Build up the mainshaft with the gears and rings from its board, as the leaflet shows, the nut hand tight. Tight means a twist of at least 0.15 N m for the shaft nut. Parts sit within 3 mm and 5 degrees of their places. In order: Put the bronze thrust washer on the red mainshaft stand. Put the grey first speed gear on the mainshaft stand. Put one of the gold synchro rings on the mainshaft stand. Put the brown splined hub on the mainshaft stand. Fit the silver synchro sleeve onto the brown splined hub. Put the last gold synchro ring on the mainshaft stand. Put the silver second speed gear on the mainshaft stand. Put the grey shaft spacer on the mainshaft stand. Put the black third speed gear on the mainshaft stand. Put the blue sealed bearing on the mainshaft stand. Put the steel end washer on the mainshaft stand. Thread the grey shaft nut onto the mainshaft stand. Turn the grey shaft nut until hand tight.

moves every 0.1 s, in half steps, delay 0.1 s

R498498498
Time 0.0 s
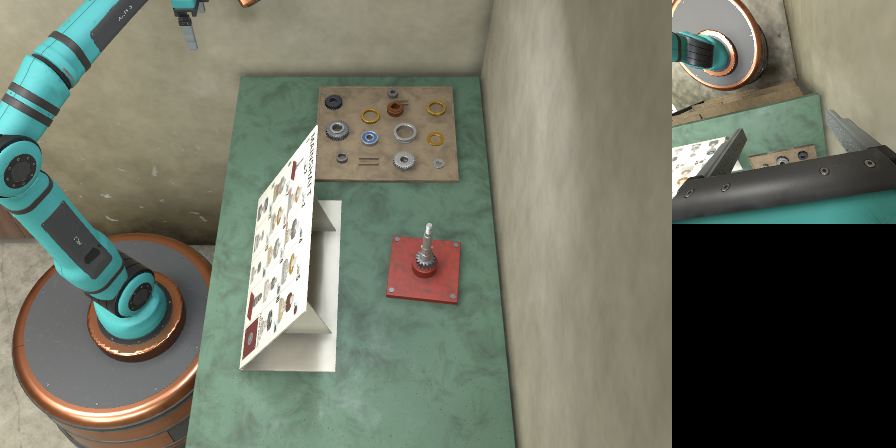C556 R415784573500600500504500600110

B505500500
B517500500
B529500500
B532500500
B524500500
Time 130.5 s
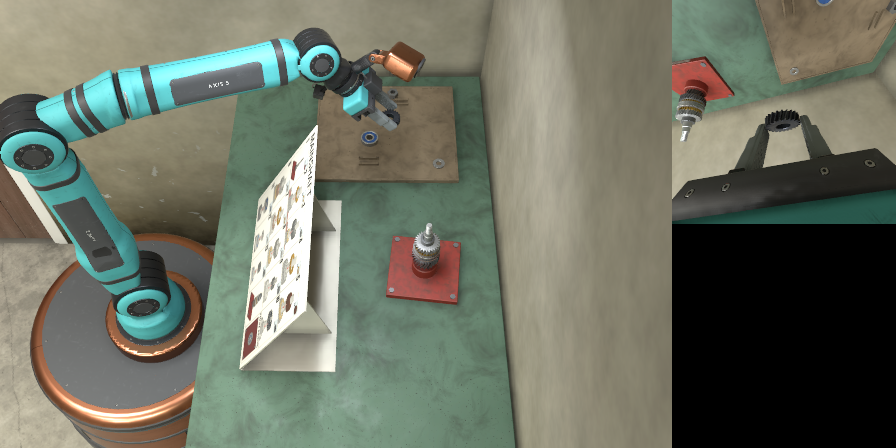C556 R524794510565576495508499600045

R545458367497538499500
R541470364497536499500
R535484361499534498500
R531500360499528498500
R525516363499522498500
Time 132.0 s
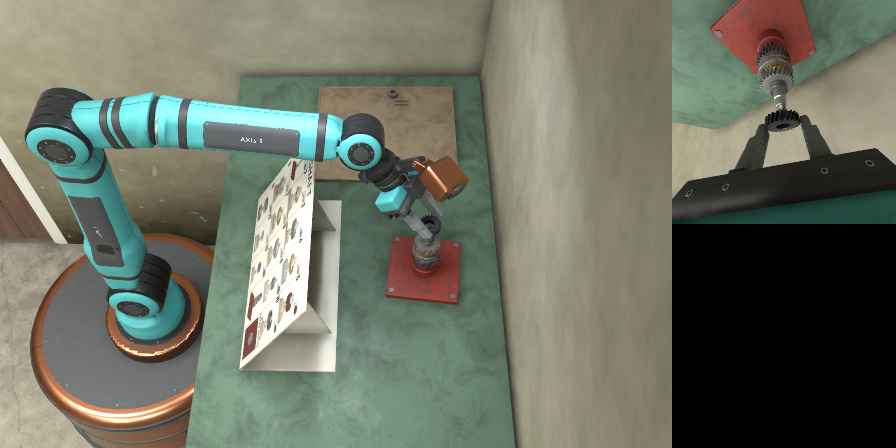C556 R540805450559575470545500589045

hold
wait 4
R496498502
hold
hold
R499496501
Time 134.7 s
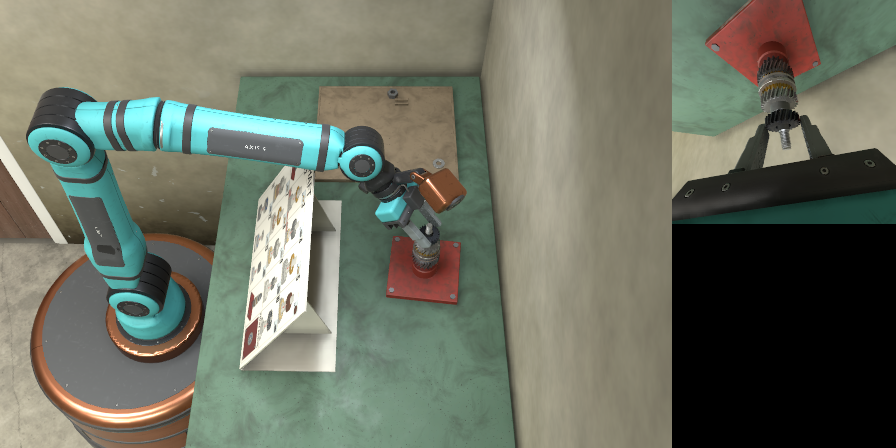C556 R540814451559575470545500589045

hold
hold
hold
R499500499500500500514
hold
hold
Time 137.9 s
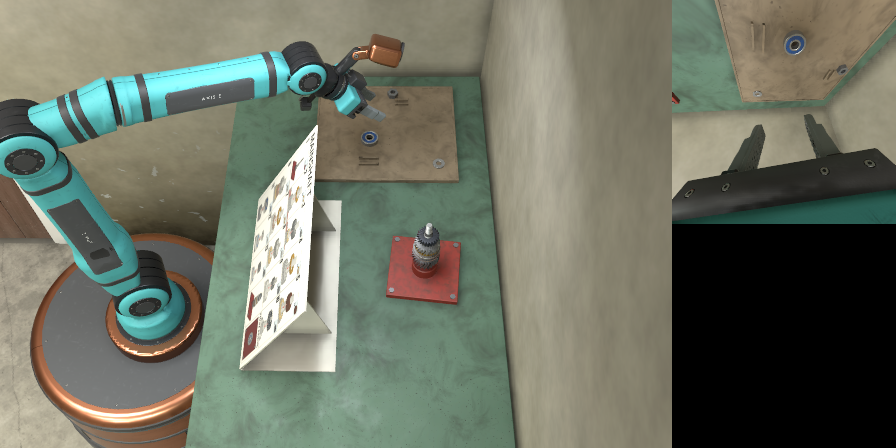C556 R515810533564573522467501594056

R480604536502490500500
R483582526
R487562520
R491542512
R494526508
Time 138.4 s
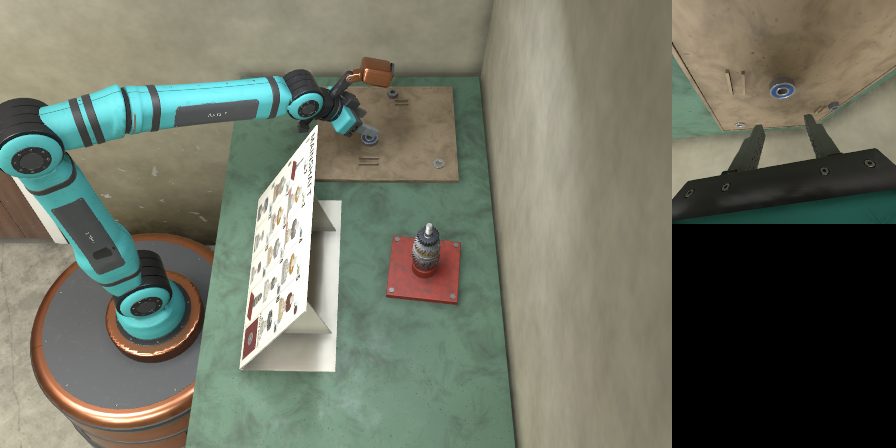C556 R511832541563573527460500592056

R496514504
hold
hold
hold
R502506502
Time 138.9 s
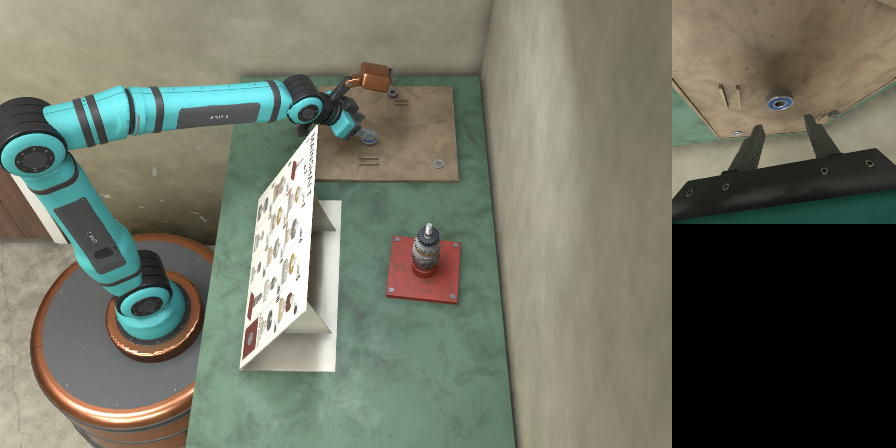C556 R510836542563573528460500592056

R508516502
R512530505
R512536505
R508534504
R502528502
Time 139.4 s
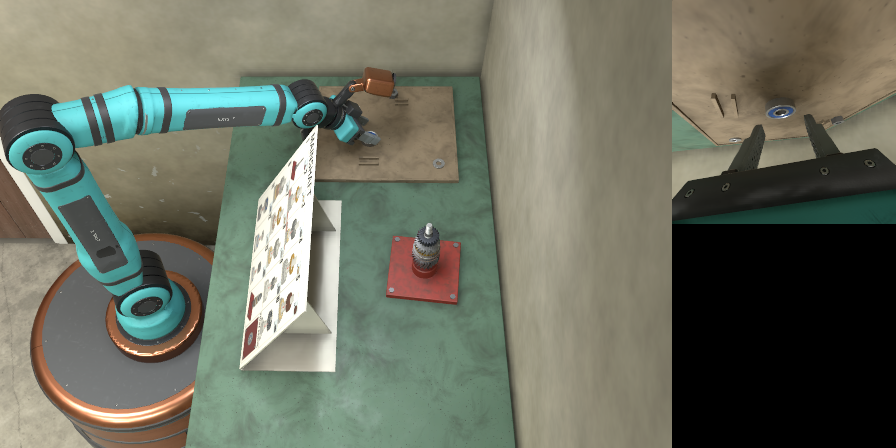C556 R513841543563573528460500592056

R500520500
R498512498
R498506498
hold
hold
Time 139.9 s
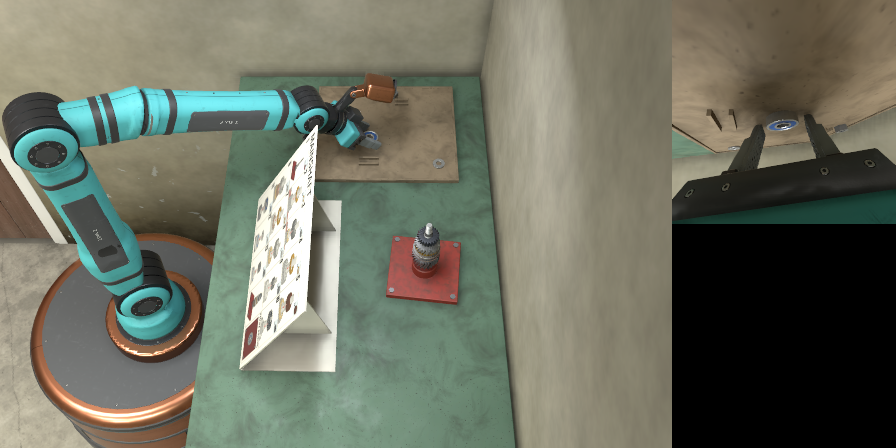C556 R513846544563573528460500592056

hold
R498496500500500500460
R498496500500500500460
R498496500500500500460
R498498500500500500490
R498496498500500500490
R498496498500500500490
R498492498
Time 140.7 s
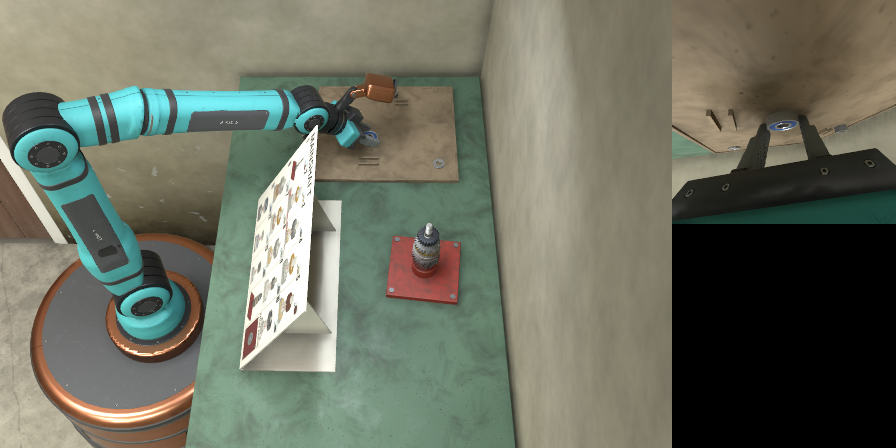C556 R513845544563573527460500592041

R498484500
R498472500
R498462500
R498458498
R498462498
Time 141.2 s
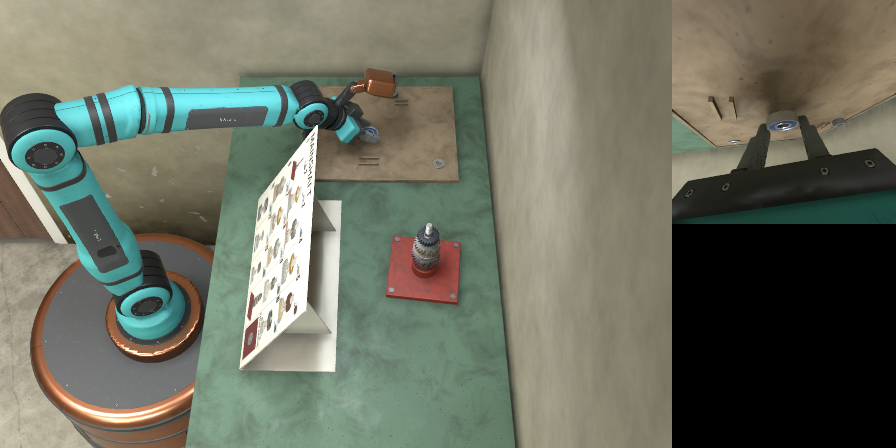C556 R513841544563573527460500592041

R498470498
R498482500
hold
hold
hold
R502484496500502500500
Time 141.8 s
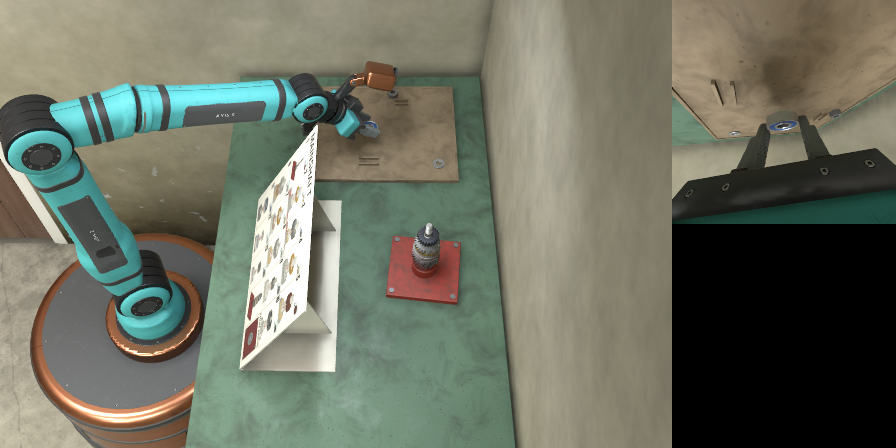C556 R513837544563573527460500592041

R508470492500504500500
R517446483500510500500
R525426473500516498500
R533410453500524498500
R540402436500530498500
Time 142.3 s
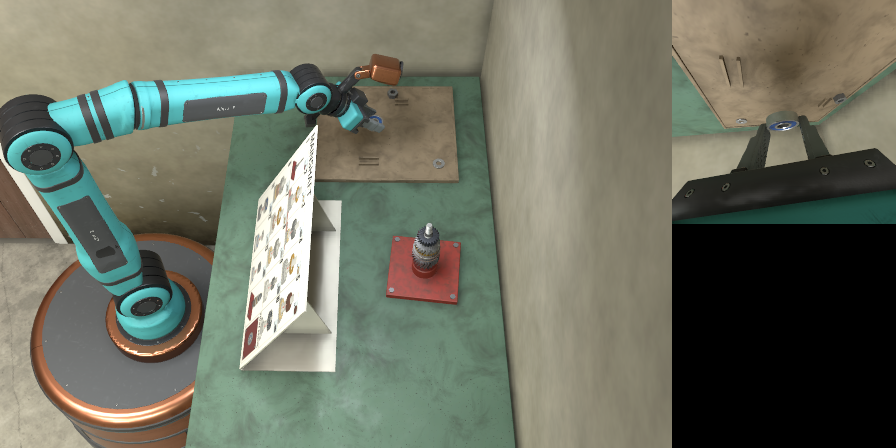C556 R516827541564573523466500594041

R541406416500536500500
R540416402498540500500
R537428390498544498500
R534438385498544498500
R530450382498544499500
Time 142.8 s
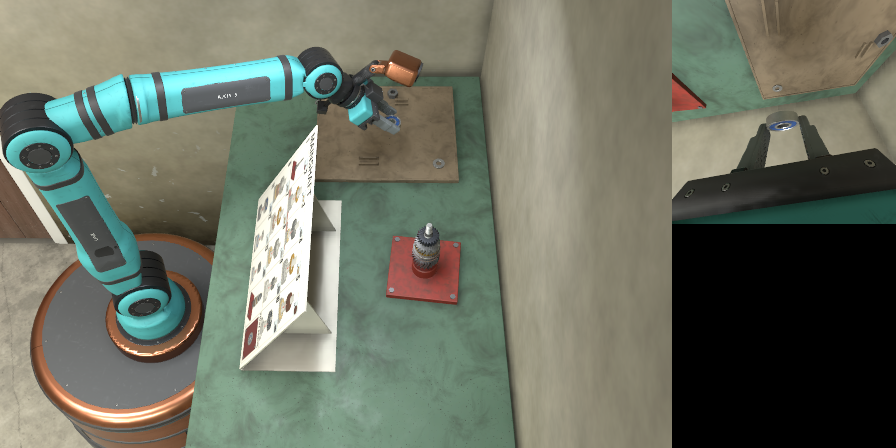C556 R525809521568573505494500600041

R528458378497544499500
R526466374499546498500
R524470369500544500500
R523476366500544500500
R523480366497540499500
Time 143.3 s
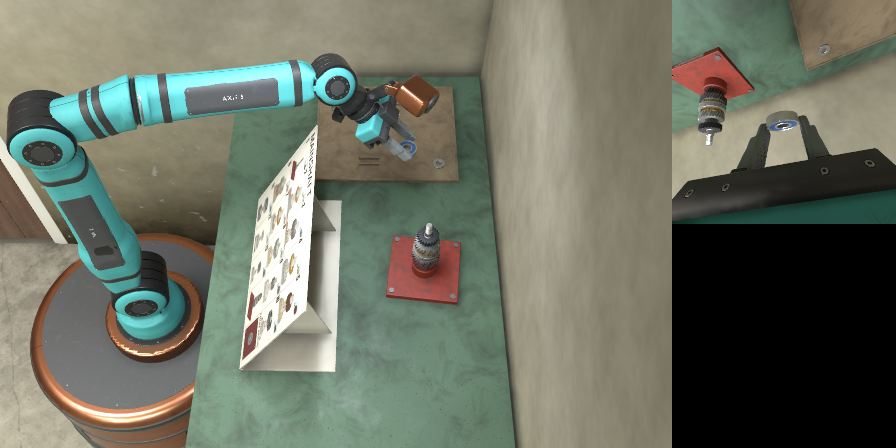C556 R532801494566573483526499596041

R521482367497536500500
R520484368497532500500
R518484373497526500500
R519486381499518499500
R516492398
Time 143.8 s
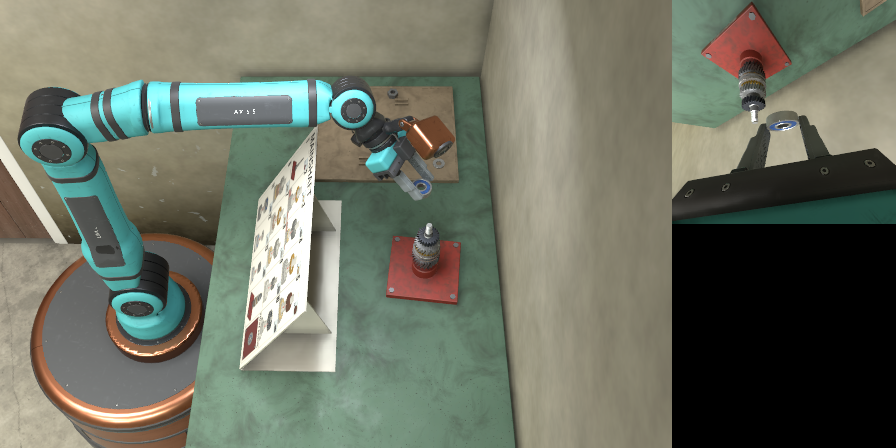C556 R537798466560573467549500587041

R514502416
R508512442
R503520464
R501518483
R499514494
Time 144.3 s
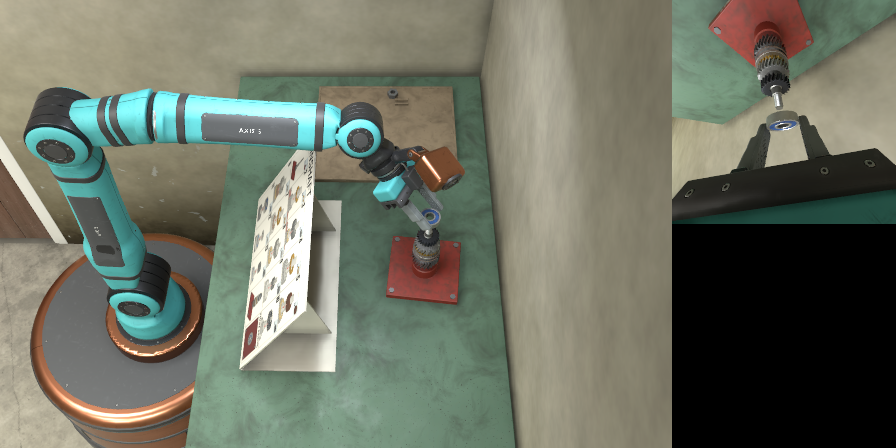C556 R539800451559573465551500586041

R498508499
R497502500
hold
hold
R499498502
R499502502
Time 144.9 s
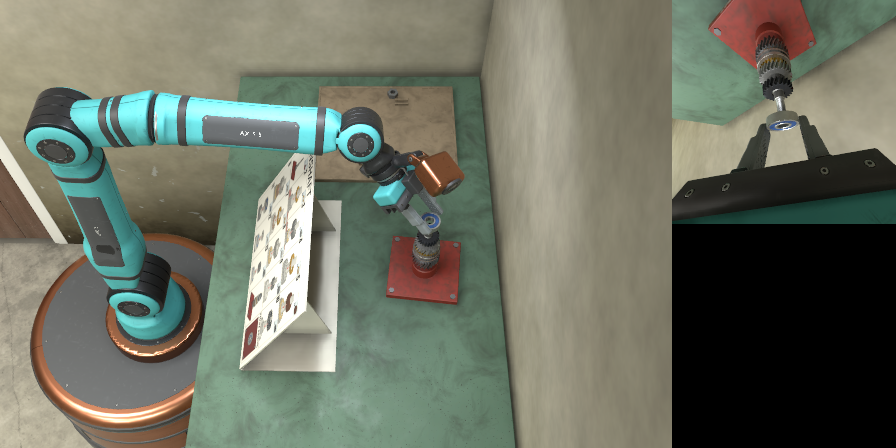C556 R540801450559573465551500586041

R499506502
R497508500
R497510500
R497510500
R497512500
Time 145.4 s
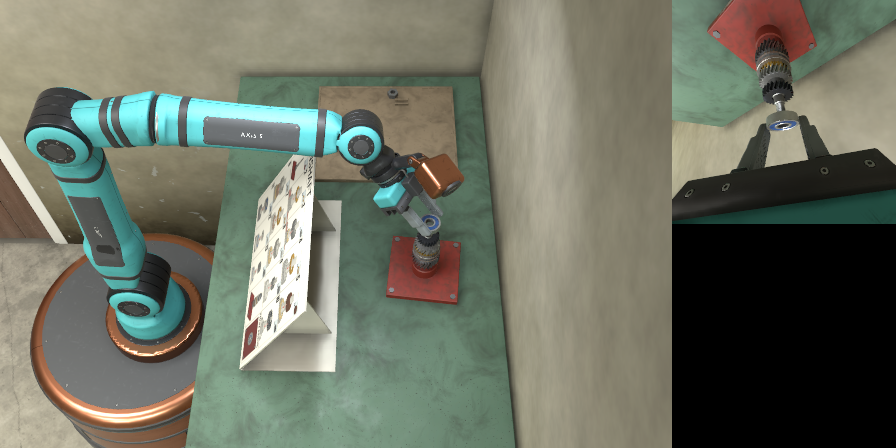C556 R540804450559573465551500586041

R497512500
R497510500
R498510499
R498510499
R499512502
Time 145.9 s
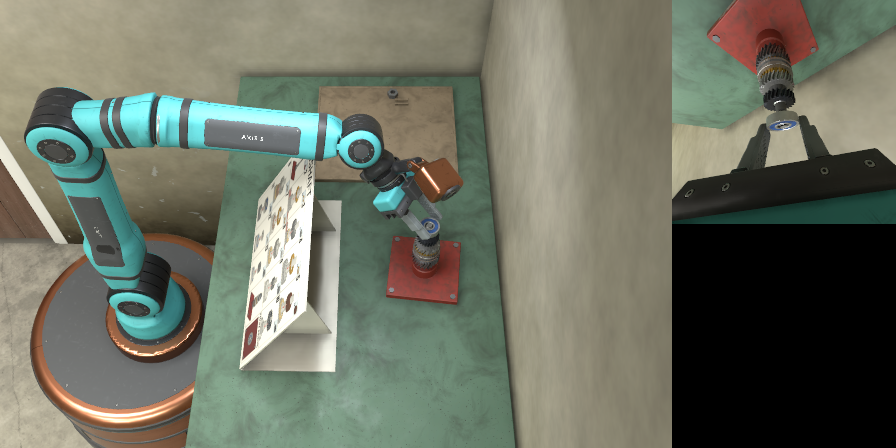C556 R540807450559573465551500586041

R499512502
R497512500
R497512500
R497512500
R497510500
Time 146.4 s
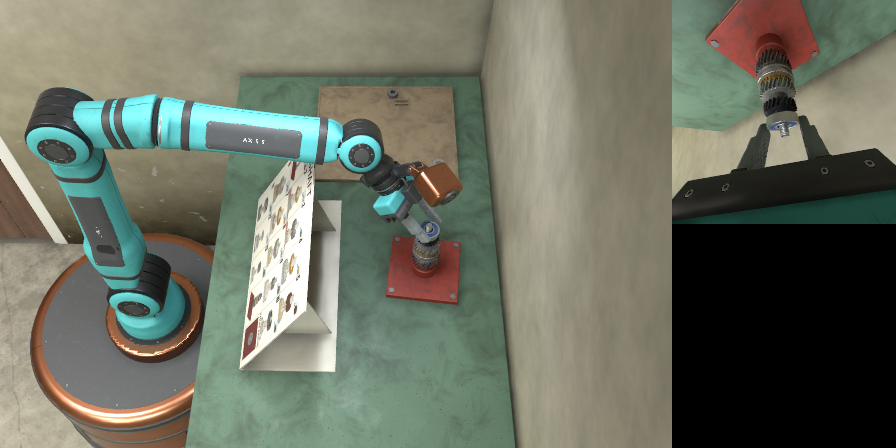C556 R540810450559573465551500586041

R497506500
R498504499
hold
hold
hold
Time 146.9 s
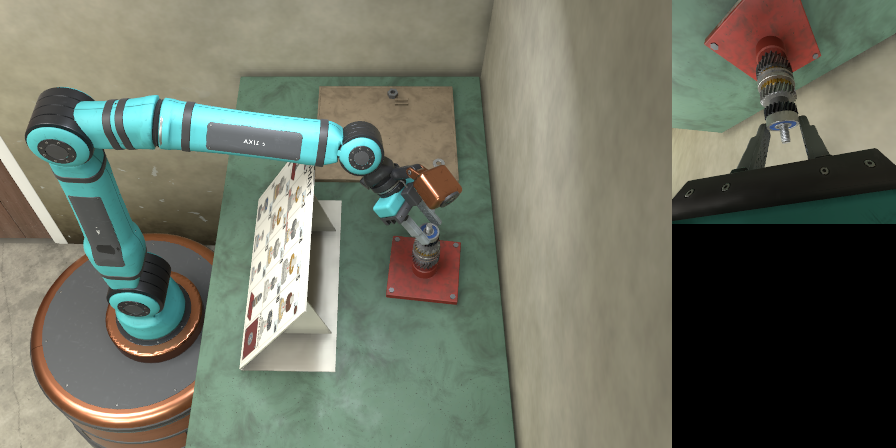C556 R540811450559573465551500586041

R498500499499500502514
hold
hold
hold
R492492504
R485484509
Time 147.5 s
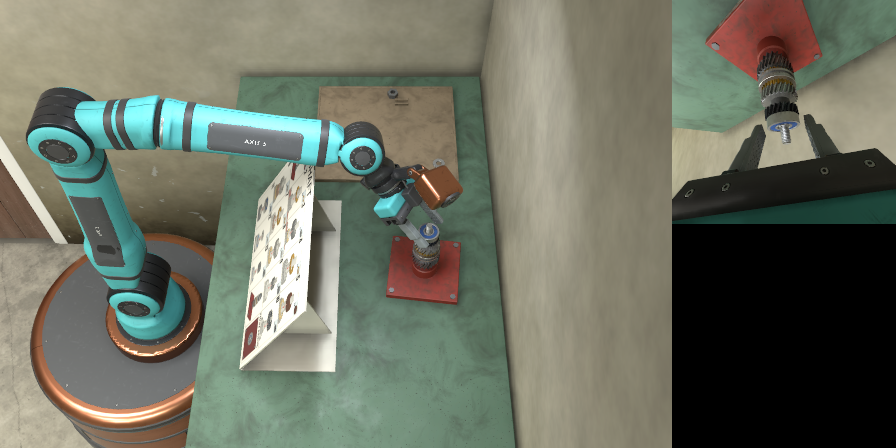C556 R540812450559573465551501586055

R472470516
R460456525
R456450539
R467454558501498498500
R486464578501494498500
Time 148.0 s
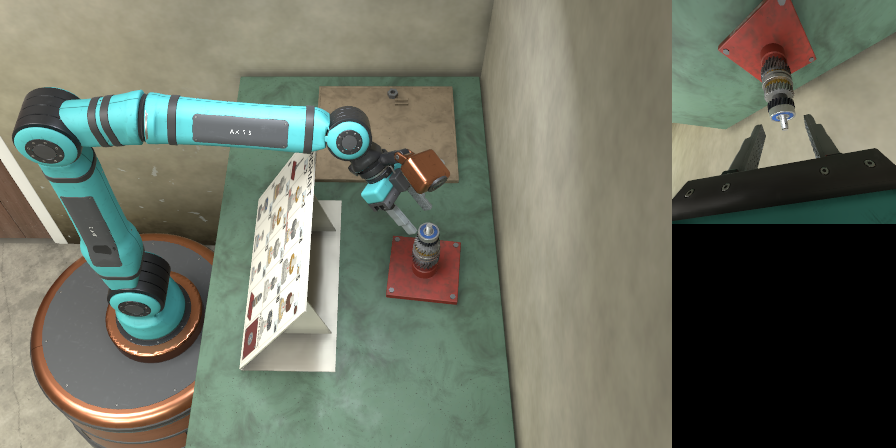C556 R533804456559573465551500586055

R507478600500488500500
R521492617500484500497
R529502627500482497500
R532510630500480497496
R532520628500476497500
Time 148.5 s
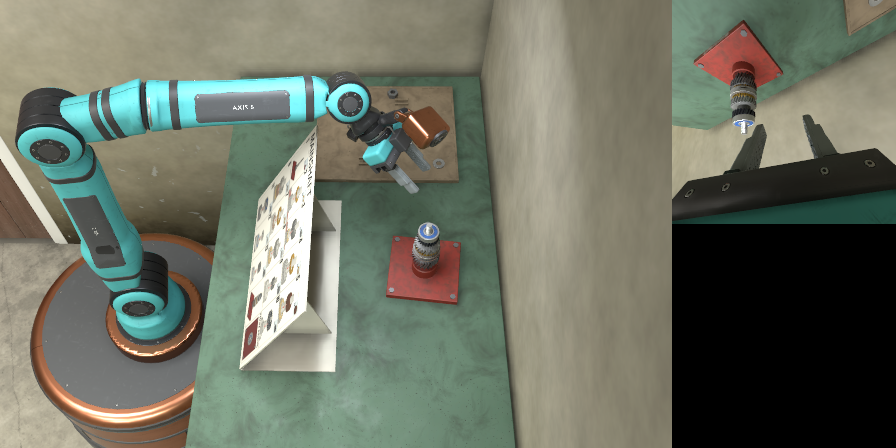C556 R536801479563572470543501590048

R532532624500476497495
R534546620502476496500
R534558614502476496500
R532572604500476497500
R528582592500478497500
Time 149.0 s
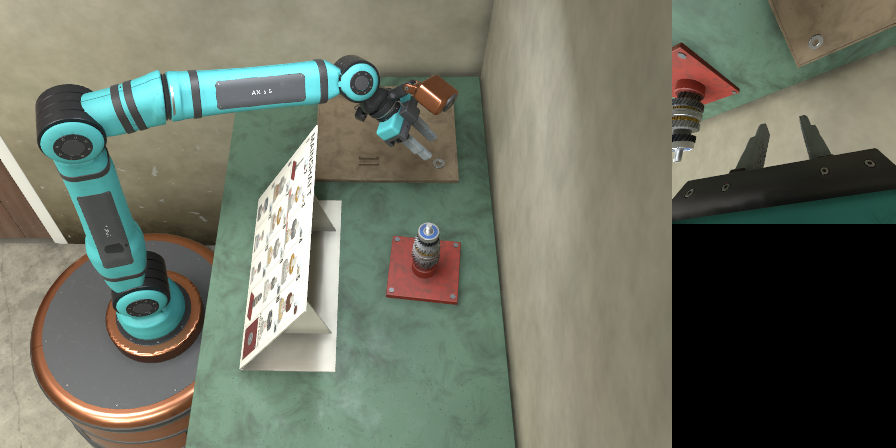C556 R544811506568570481526501596043

R525588578500482497500
R523588562501486497500
R518580546
R512566530
R508550521502498499500
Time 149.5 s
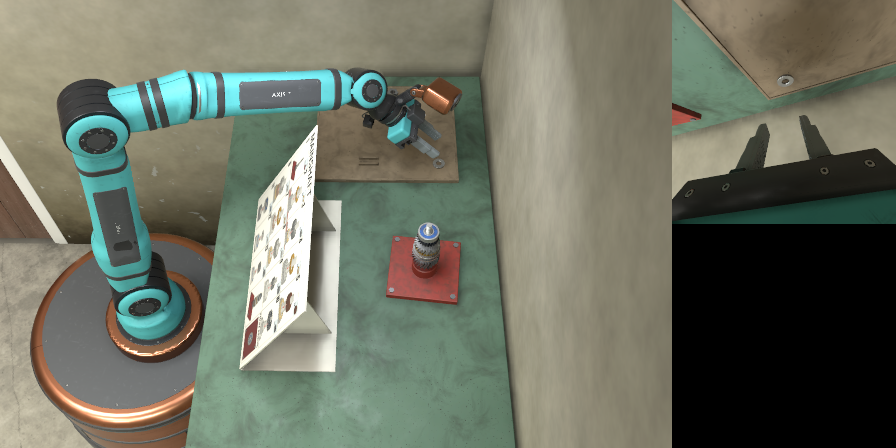C556 R549830521571569488516501599043

R504534511
R501522506
R499512503
hold
hold
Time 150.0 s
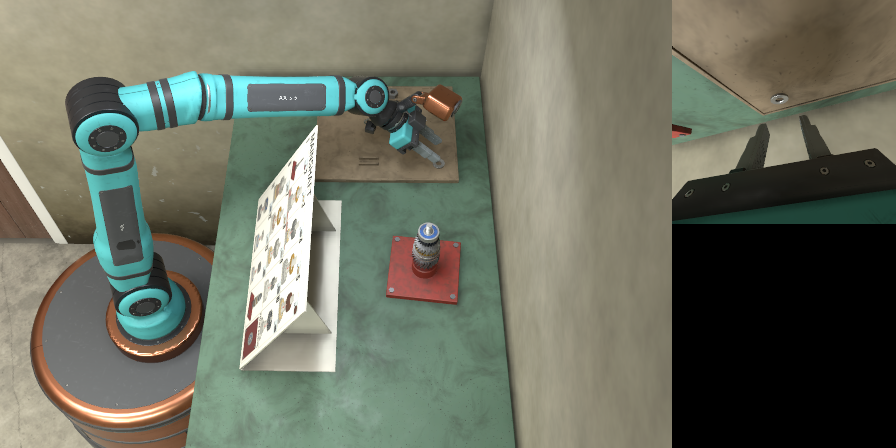C556 R550836523572569489515500599043

R499496498
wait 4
R498496497
hold
hold
hold
R503506498
R510516497
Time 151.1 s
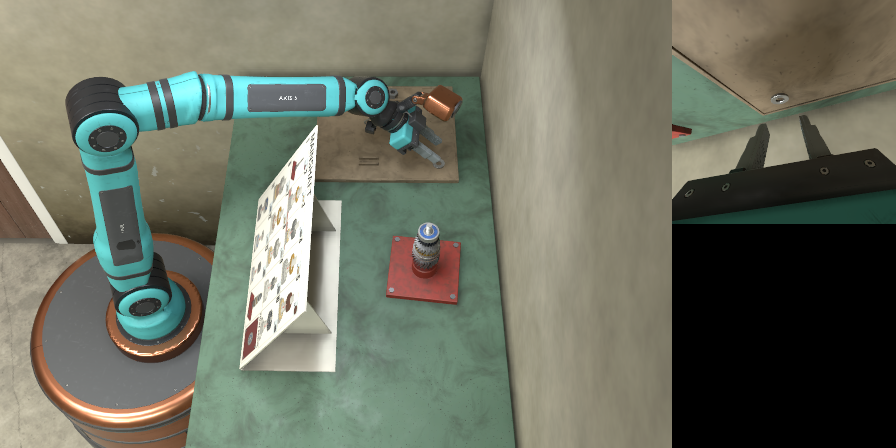C556 R550836523572569489515500599043

R514528496
R516536495
R510536497
R505530497
R500520500
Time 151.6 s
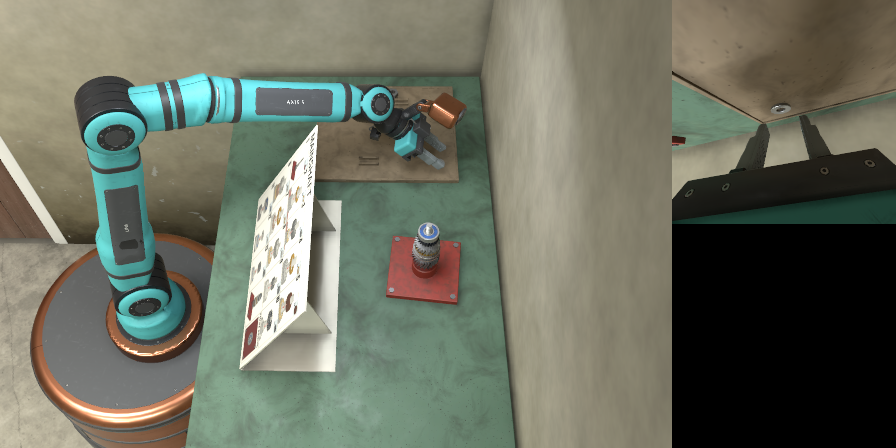C556 R553843523571569489515500599043

R497512499
hold
hold
hold
R499496498500500500460
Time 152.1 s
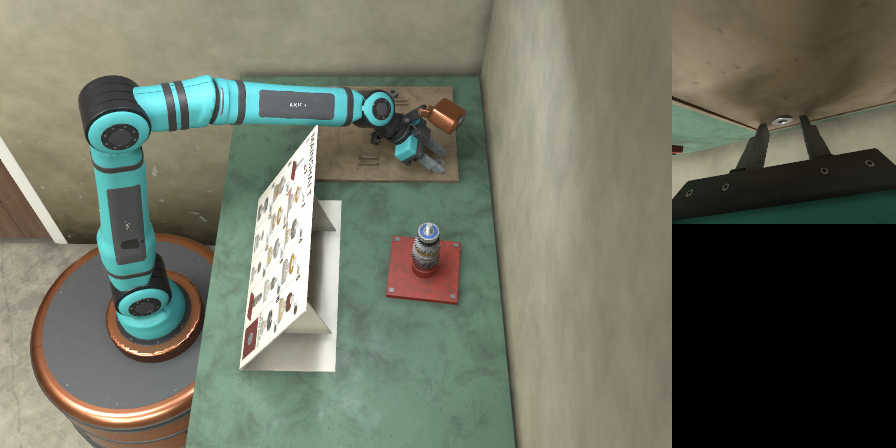C556 R553846523572569489515500599043

R499496498500500500460
R499498498500500500463
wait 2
R497496499
R497492499
R497484499
R499472498
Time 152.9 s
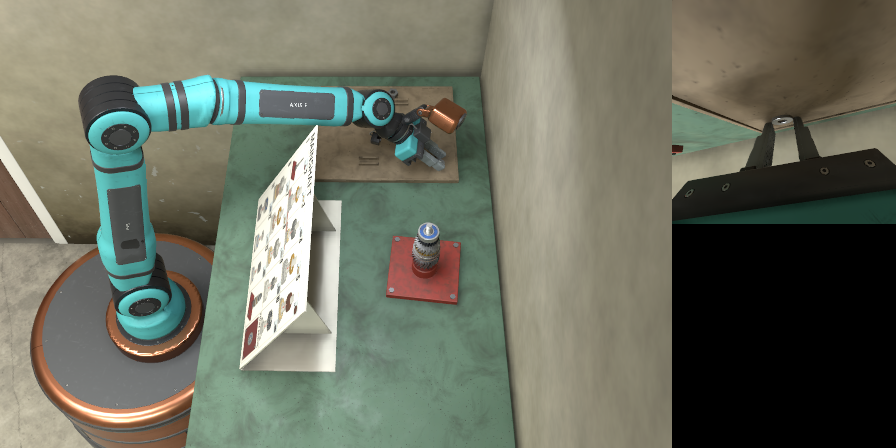C556 R553846523571569489515500599027

R499462498
R498458497
R497462499
R499470498
R499482498
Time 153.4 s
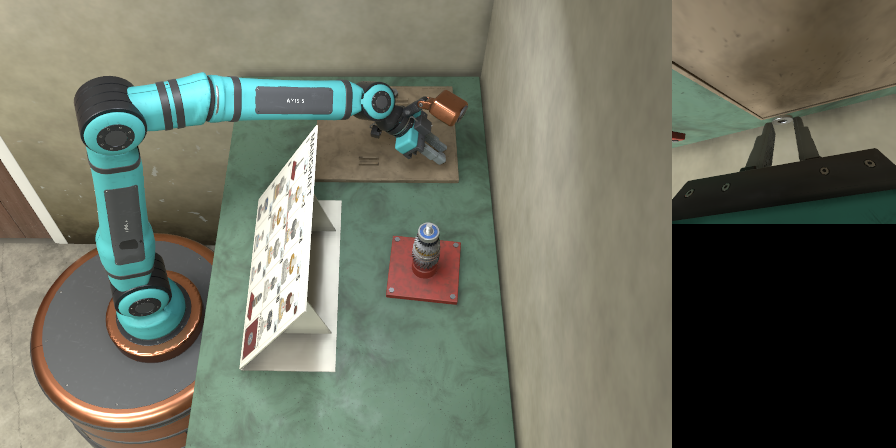C556 R553839523571569489515500599027

hold
hold
hold
R492486495
R487474487500502500500
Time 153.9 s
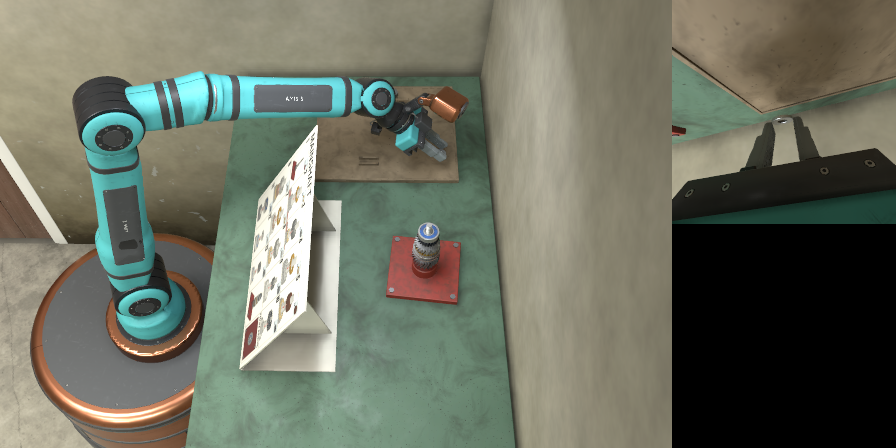C556 R554837523571569489515500599027

R478452474500506500500
R471434459500510500500
R465418439500514500500
R464412424500516500500
R466414408500520500500
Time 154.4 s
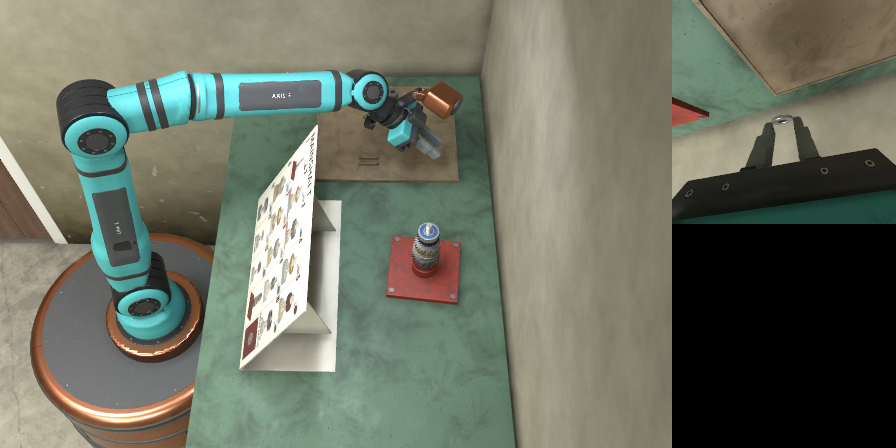C556 R548825515571569485521500598027

R468420398500522500500
R474428390500524500500
R478434385500524500500
R480444381500524500500
R483450377497524500500
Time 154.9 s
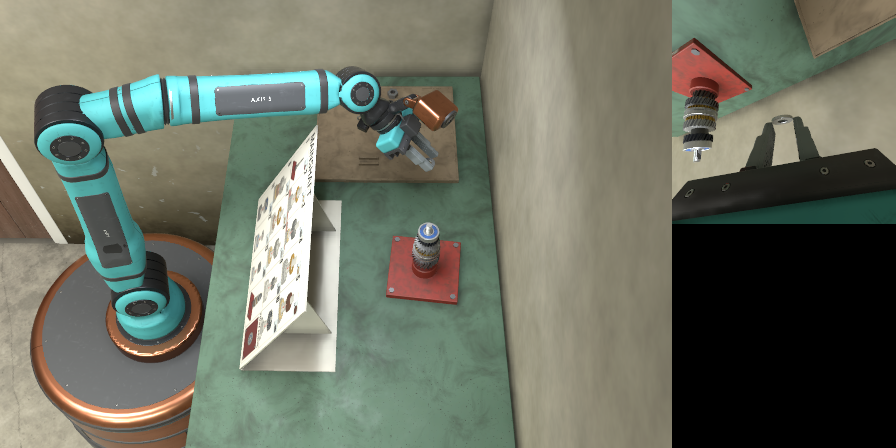C556 R543809492567570474537499593027

R486456374497522500500
R490460374497520500500
R492464377499516499500
R493468387498510499500
R495478401
